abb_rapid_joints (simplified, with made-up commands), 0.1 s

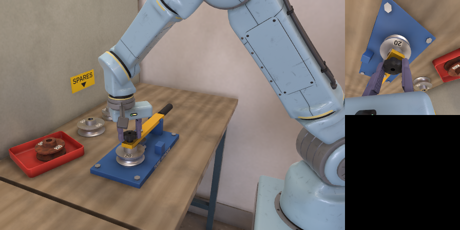R joints -25 34 -32 106 10 55 11, 548 15 94, 0 0 -100, 71 70 0, 37. Torso joints 505. Base. Camera 227 547 446, 30 -86 -42, -94 -34 4
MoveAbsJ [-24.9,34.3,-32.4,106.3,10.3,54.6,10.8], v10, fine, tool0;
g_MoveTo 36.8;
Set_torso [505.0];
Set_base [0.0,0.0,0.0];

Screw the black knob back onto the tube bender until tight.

MoveAbsJ [-28.9,37.0,-40.4,105.5,15.9,57.6,32.3], v400, fine, tool0;
g_MoveTo 1.2;
Set_base [0.0,-0.1,0.0];
